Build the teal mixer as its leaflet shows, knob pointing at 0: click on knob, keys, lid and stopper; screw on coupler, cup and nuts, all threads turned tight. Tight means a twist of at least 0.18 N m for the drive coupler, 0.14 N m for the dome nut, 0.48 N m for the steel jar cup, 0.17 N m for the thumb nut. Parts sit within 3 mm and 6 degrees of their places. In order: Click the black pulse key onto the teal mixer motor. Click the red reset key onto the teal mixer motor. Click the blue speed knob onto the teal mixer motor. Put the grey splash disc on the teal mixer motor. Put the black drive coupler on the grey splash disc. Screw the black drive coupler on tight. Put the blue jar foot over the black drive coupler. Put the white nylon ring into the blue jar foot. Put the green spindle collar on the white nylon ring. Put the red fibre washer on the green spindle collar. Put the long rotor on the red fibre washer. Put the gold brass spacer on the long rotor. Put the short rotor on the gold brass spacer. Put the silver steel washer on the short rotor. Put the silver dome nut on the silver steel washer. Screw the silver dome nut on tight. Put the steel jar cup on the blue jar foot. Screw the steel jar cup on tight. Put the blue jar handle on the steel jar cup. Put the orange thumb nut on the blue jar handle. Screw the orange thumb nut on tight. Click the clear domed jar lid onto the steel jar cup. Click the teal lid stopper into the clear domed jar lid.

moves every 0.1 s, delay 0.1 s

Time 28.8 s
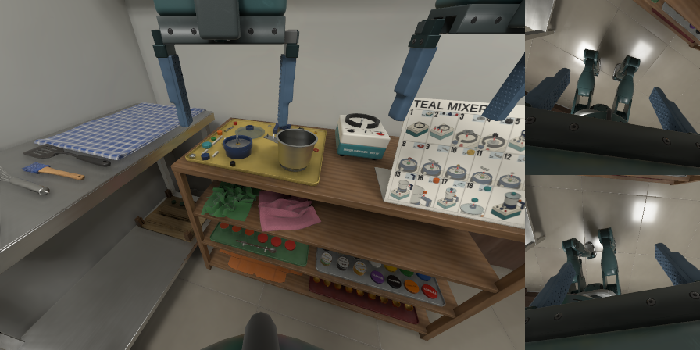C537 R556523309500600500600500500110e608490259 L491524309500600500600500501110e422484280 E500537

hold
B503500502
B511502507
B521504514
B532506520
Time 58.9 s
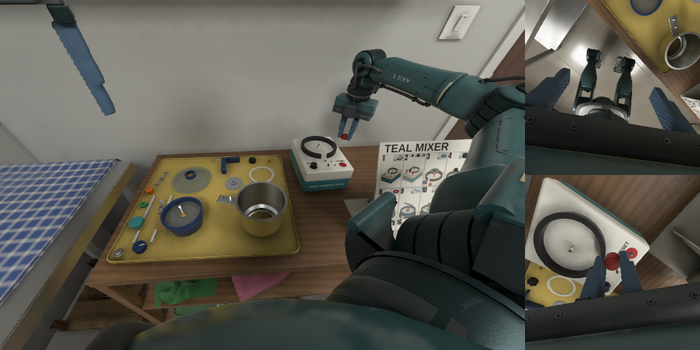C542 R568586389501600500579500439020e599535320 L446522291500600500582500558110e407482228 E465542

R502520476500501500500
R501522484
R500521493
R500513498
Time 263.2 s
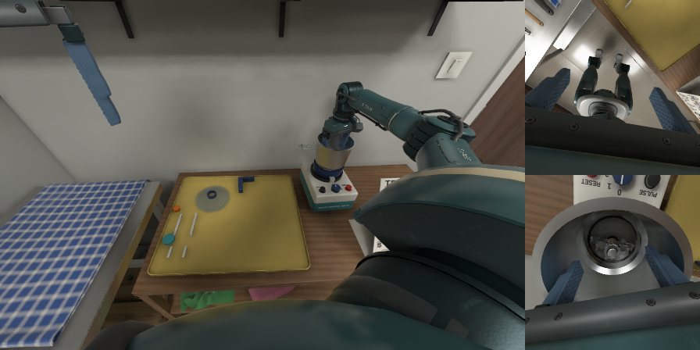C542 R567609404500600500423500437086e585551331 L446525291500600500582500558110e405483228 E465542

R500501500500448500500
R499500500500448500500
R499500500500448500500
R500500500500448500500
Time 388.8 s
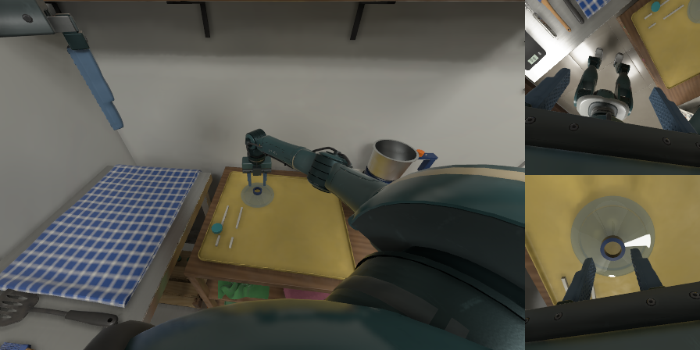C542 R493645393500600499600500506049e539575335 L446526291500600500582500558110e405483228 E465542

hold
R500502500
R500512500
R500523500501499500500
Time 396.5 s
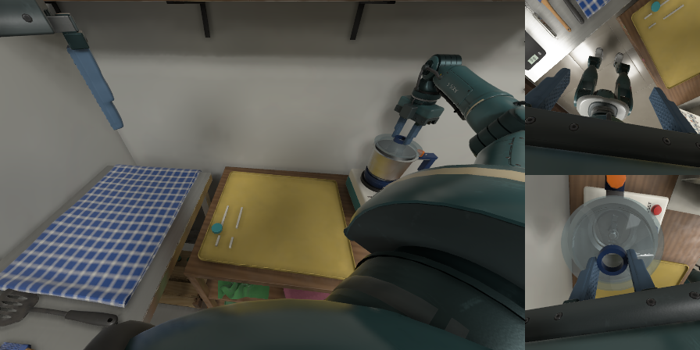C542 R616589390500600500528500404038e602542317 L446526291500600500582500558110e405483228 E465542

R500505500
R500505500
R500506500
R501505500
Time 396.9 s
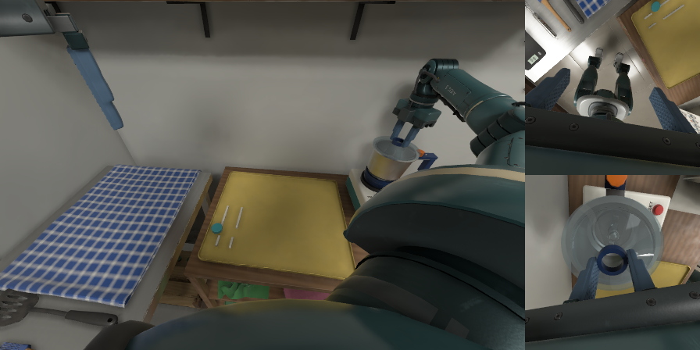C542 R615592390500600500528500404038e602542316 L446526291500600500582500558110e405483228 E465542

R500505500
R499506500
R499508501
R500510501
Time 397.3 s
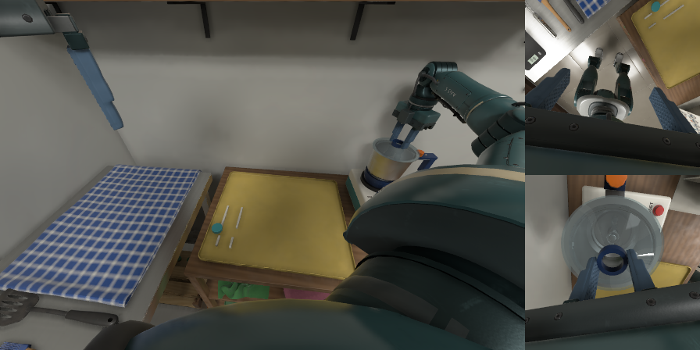C542 R616593390501600500527500404038e603542316 L446526291500600501582500558110e405483229 E465542

R500512501
R500514501
R499514501
hold
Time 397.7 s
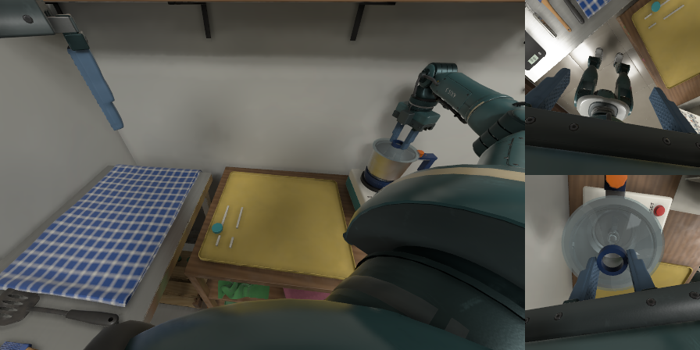C542 R616593391501600501527501404038e603542316 L446526291500600501582499558110e406483229 E465542

hold
R499507501499500500500
R499502500500500500510
R500500500500500500508
hold
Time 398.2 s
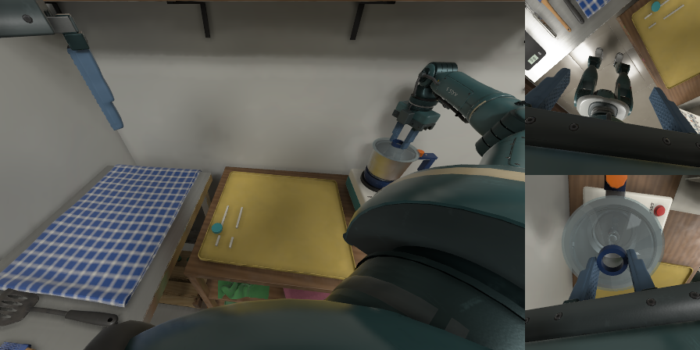C542 R616593390501600502527501404039e603541315 L446526291500600500582500558110e405483229 E465542

hold
R500498500
R500491500
R497484499
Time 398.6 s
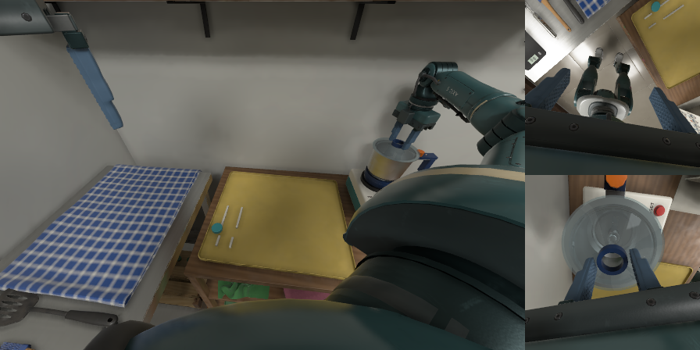C542 R616592390501600501527501404046e603541315 L446526291500600500582500558110e405483229 E465542

R483486496500501500503
R469494492
R456505489500501500500
R448512486500502500500e507489491
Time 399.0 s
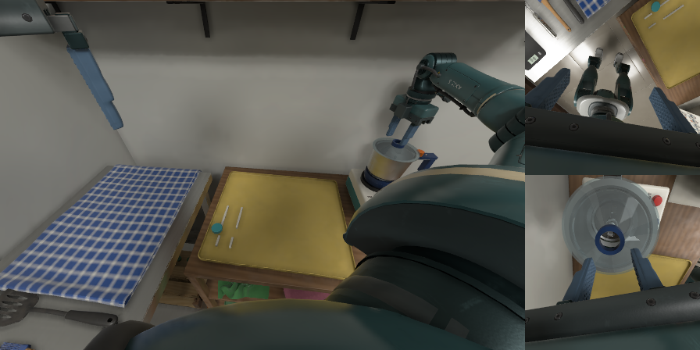C542 R606588388501600502526501403049e606535311 L446526291500600500582500558110e405483229 E465542

R443515485499502501500
R442515486500502501500
R442516485500502500500
R442516485500502501500
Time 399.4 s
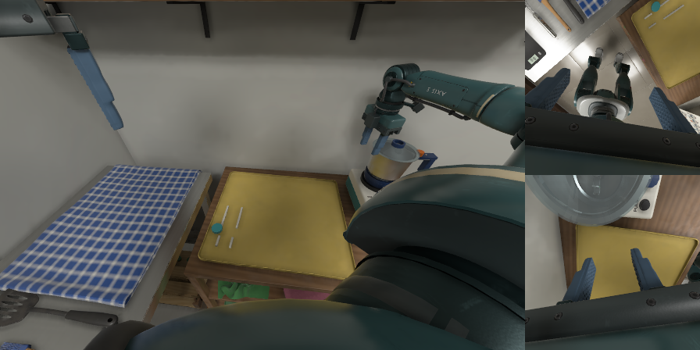C542 R584593382501600501523501403049e607534310 L446526291500600500582500558110e405483229 E465542

R442516486500502501500
R443516486500503501500
R443516486
R443516486499502500500
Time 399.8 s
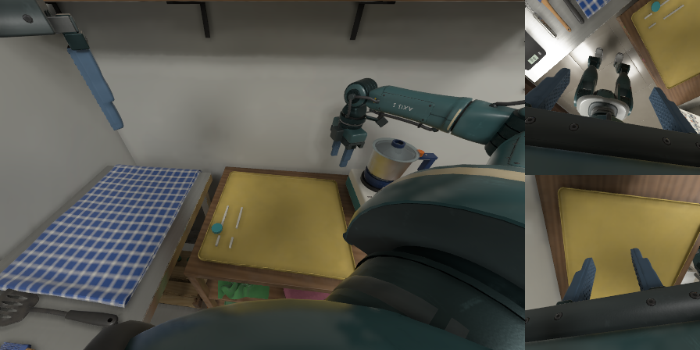C542 R559600375501600501520501402049e604541315 L446526291500600500582500558110e405483229 E465542

R443515486499502500500
R443516486500502501500
R443516485500503501500
R443516485
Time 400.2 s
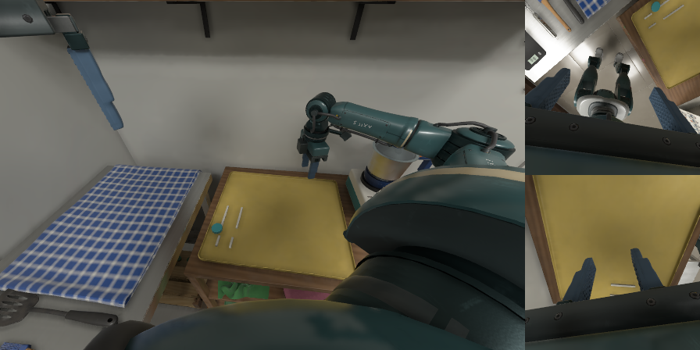C542 R530608368500600501516501401049e590558326 L446526291500600500582500558110e405483228 E465542

R442516485500502500500
R442516486500503500500
R443516486
R443516486500502501500
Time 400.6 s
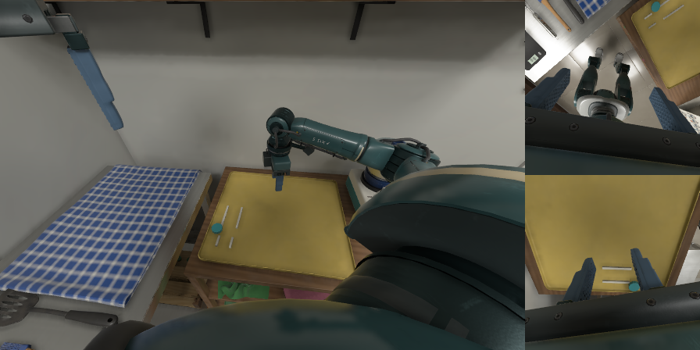C542 R507614362501600501513501401049e575568331 L446526291500600500582500558110e405483228 E465542

R443516485500502501500
R443518485499502500500
R444522486499502500500
R447526487500502501500
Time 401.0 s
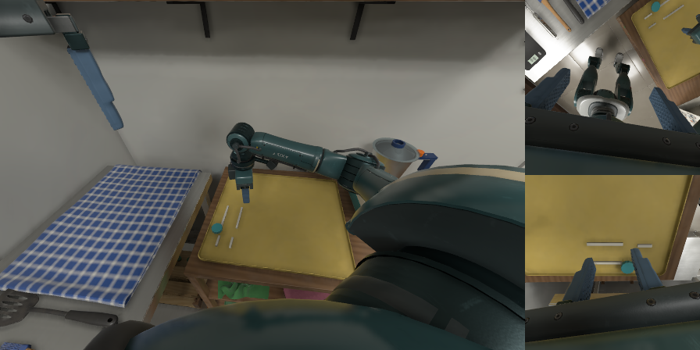C542 R479623355501600500510500400049e547578334 L446526291500600500582500558110e405483228 E465542

R452533488500502501500
R459539490500502501500
R473541493500502501500
R486538496
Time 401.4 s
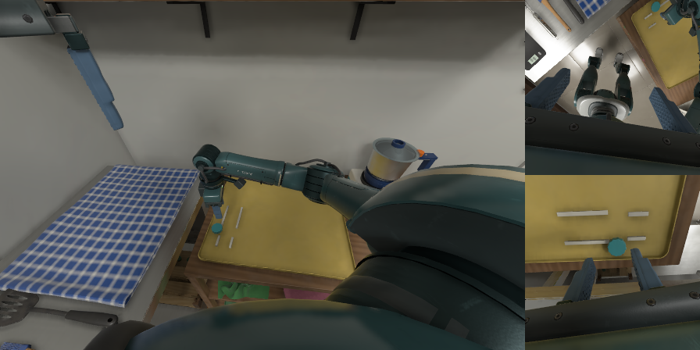C542 R459638350500600500507500400049e531583330 L446526291500600500582500558110e405483228 E465542

R496528499
R500517500
R500508501
hold
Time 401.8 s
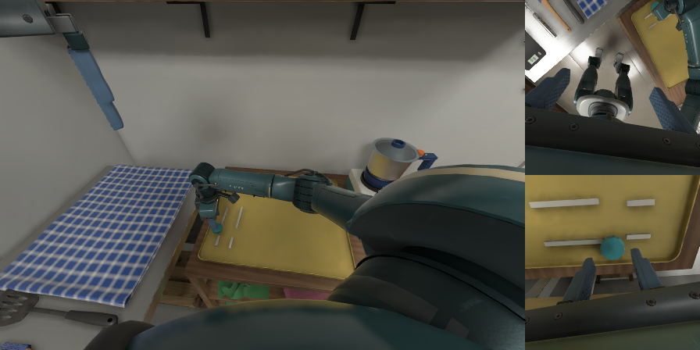C542 R457648349500600500506500400049e529585328 L446526291500600500582500558110e405483228 E465542

R501500500
hold
R501502500
R499513500500501499500
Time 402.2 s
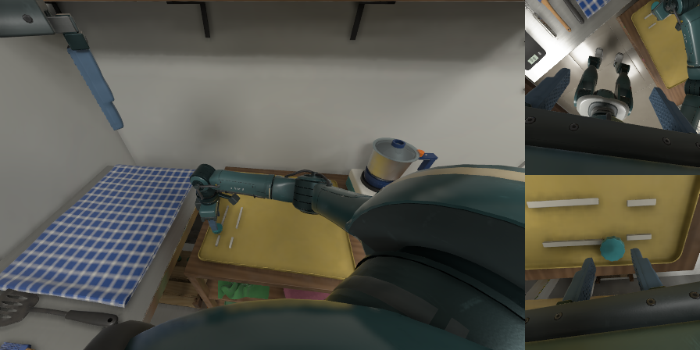C542 R457649349500600500506500400049e529586328 L446526291500600500582500558110e405483228 E465542

R498525500
R498525499
R499519499
R500510500
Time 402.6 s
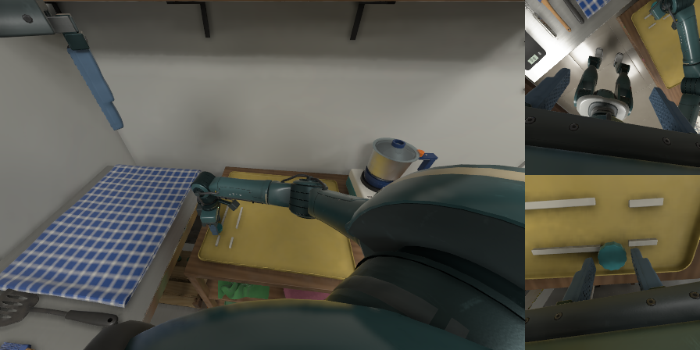C542 R456658349501600500505500400049e526588325 L446526291500600500582500558110e405483228 E465542

hold
hold
R500500500500500500479
hold
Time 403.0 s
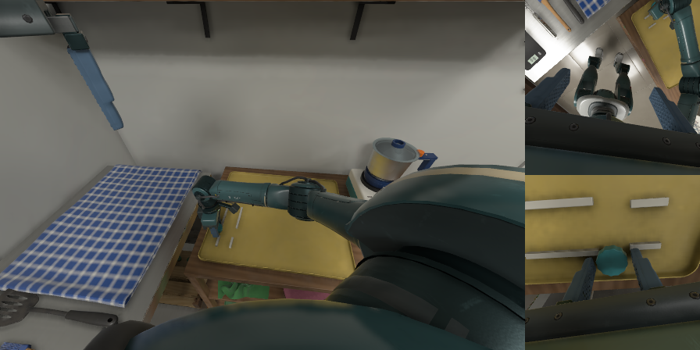C542 R456659349501600500505500400049e525588325 L446526291500600500582500558110e405483228 E465542

hold
hold
hold
hold
R500490500
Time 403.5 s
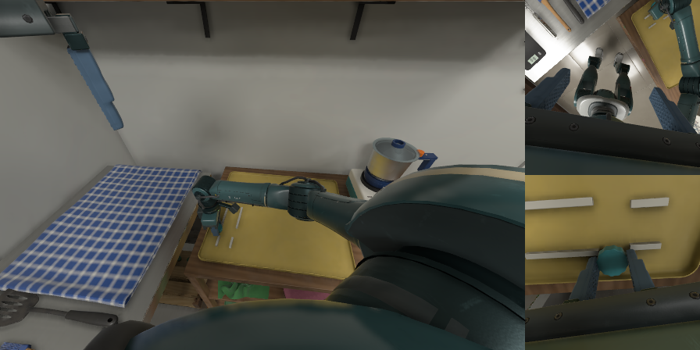C542 R456659349501600500505500400038e525588325 L446526291500600500582500558110e405483228 E465542

R501478501
R504464502501499500500
R511455503
R523451506500498500500e527488513
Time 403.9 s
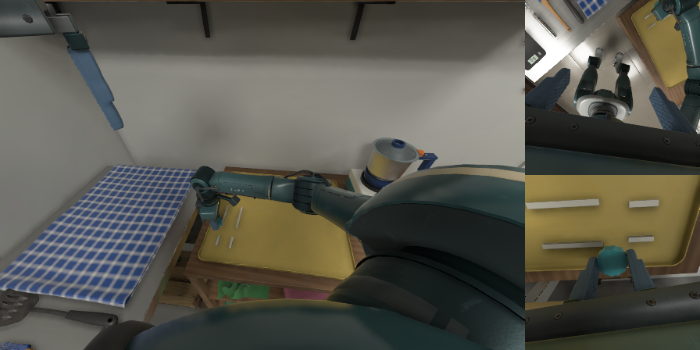C542 R457648349500600501506501400038e529586328 L446526291500600500582500558110e405483228 E465542

R535453509499498500500
R545459511499498500500
R551465513500498499500
R555471514500498499500
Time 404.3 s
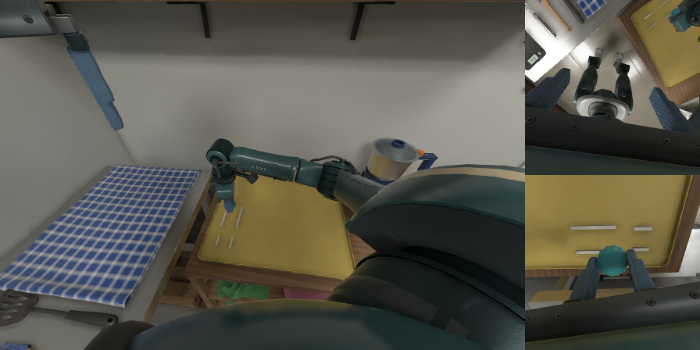C542 R474628354500600501509501400038e544580333 L446526291500600500582500558110e405483228 E465542

R557476514499498499500
R558479515499498500500
R558480515500498500500
R558480515500498499500
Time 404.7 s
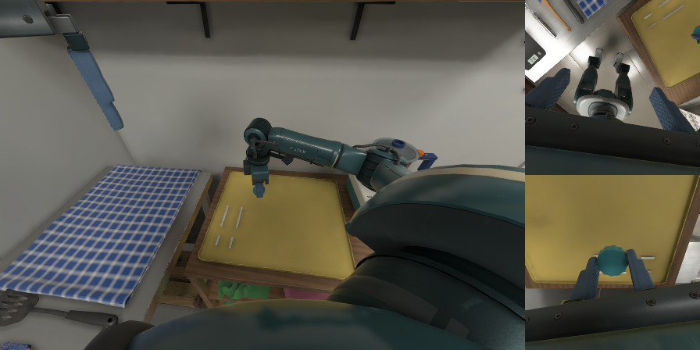C542 R499618360500600500512500401038e566571333 L446526291500600500582500558110e405483228 E465542

R557480515500498499500
R557481514500498500500
R558481514500497500500
R558481515
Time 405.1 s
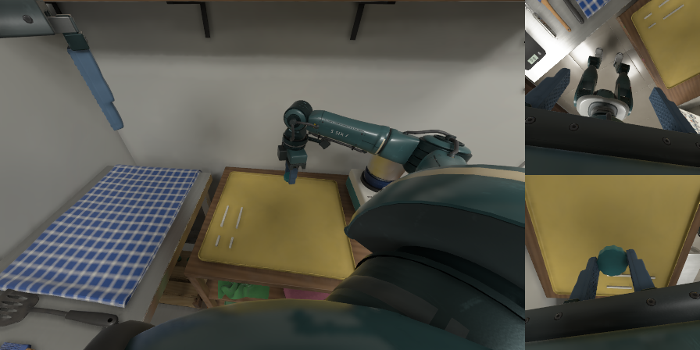C542 R528608368500600501516501401038e591556325 L446526291500600500582500558110e405483228 E465542

R557480515500498499500
R557480515500498499500
R557480515500498500500
R558480514500498500500
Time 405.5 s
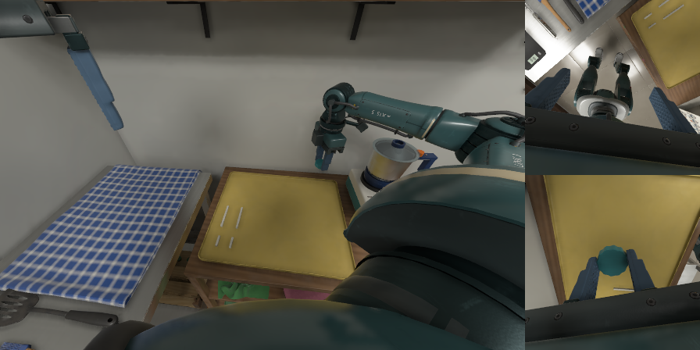C542 R554599374500600500519500402038e602543316 L446526291500600500582500558110e405483228 E465542

R558480515500498500500
R557481515500498499500
R557481515500498499500
R558481515500498500500
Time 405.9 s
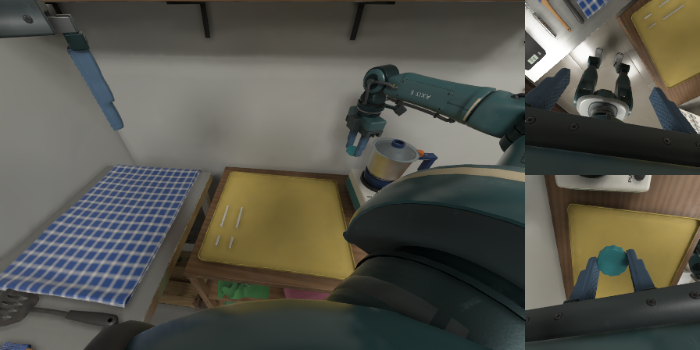C542 R576592380500600500521500402038e606536311 L446526291500600500582500558110e405483228 E465542

R558481514500498500500
R558482515500498499500
R556484515500498499500
R548493513500498499500
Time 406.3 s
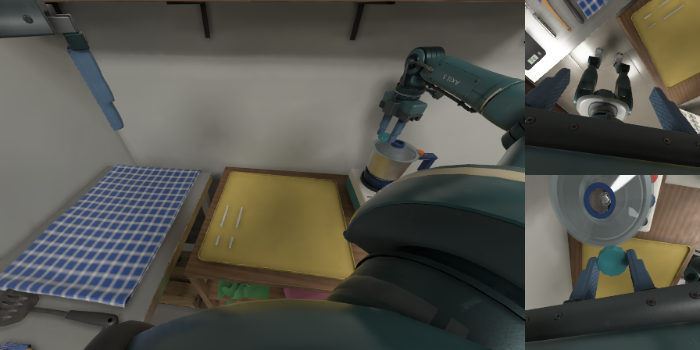C542 R605582388500600500524500403038e605538313 L446526291500600501582500558110e405483229 E465542

R538502510500498499500
R522509505
R508511502
R502507501
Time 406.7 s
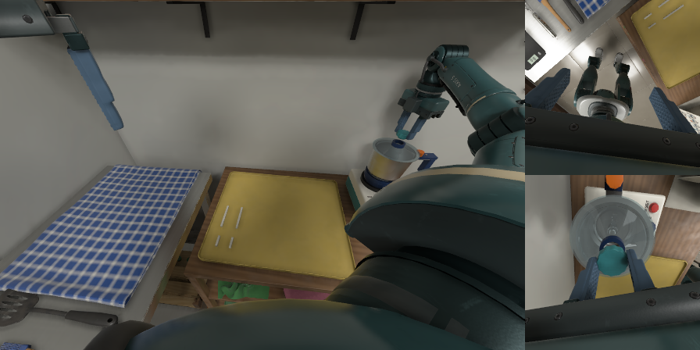C542 R616584390500600500526500403038e602542317 L446526291500600500582500558110e405483228 E465542

hold
hold
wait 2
R499501500
R498502500
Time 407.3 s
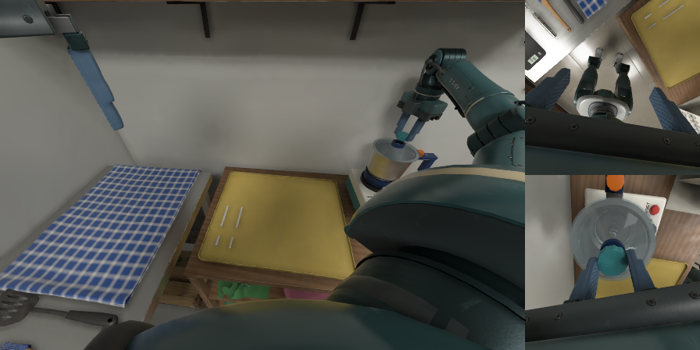C542 R616585390501600500526500403038e602542317 L446526291500600500582500558110e405483228 E465542

R498504500499500501500
R499505500
R500505500500500500500
R501505500
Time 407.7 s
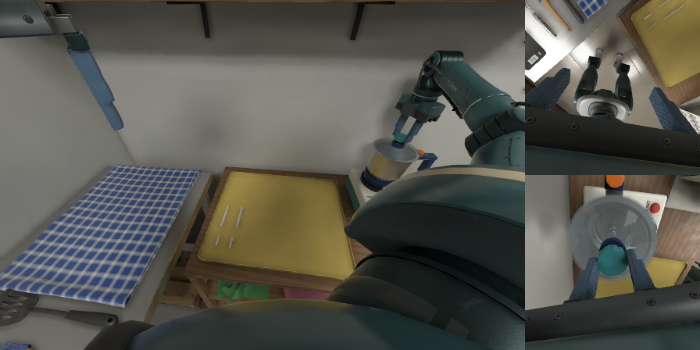C542 R615587390500600499526500404038e601543318 L446526291500600500582500558110e405483228 E465542

R500505500
R499506500
R500506500
R500505500
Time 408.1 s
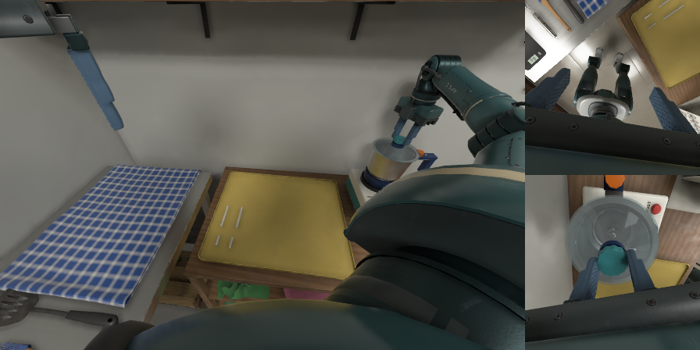C542 R616589390500600500526500403038e602542317 L446526291500600500582500558110e405483229 E465542

R500506500
R499509501
R499511501
R499513501
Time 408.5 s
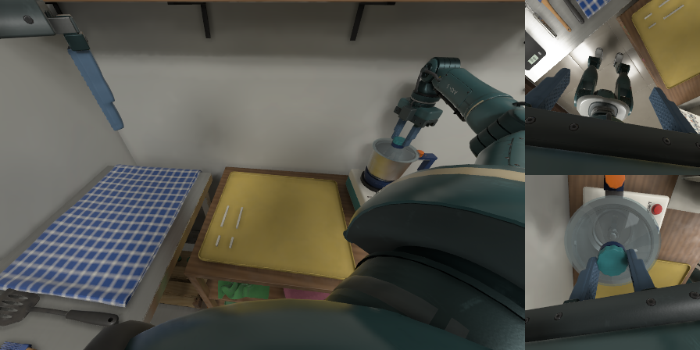C542 R616590391500600500526500403038e603542317 L446526291500600501582500558110e405483229 E465542

R499515501
hold
hold
hold
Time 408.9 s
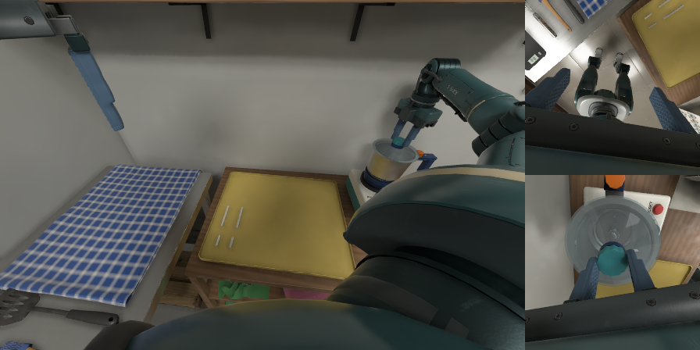C542 R616590391500600502526501403038e603542317 L446526291500600501582499558110e406483229 E465542

R499517501
R499519501
R499519501
hold
R499519501
hold
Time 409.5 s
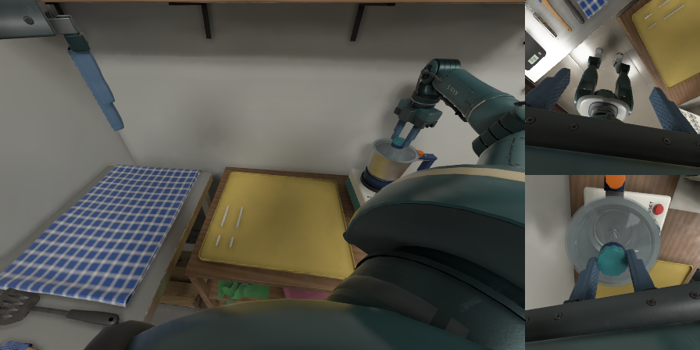C542 R617590391500600502525502403038e603542317 L446526291500600501582499558110e406483229 E465542

R501503501499500500500
hold
hold
R500503501500499500500
hold
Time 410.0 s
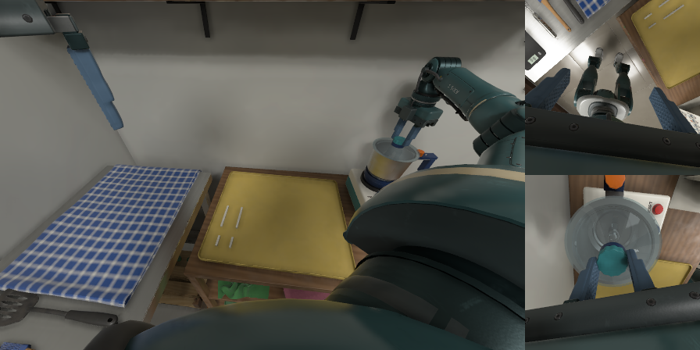C542 R616590391500600501525501403038e603542316 L446526291500600501582500558110e405483229 E465542

hold
R499502500499500500500
R499500500
R500498500
